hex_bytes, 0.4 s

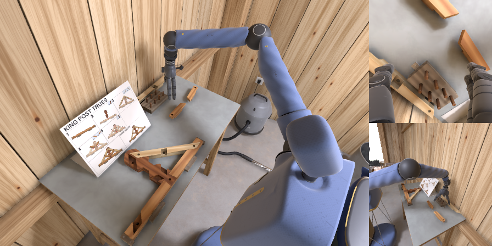R -10 924 1117, 0 100 -5, 25 -5 -97, 152, tips 0 -92 177, 15 91 179, -15 91 178. Base. Camera 1024, 7 74 66, 100 -10 0

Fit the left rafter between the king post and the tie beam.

87C53D7E1800800800000800800800800800800800800800800800800
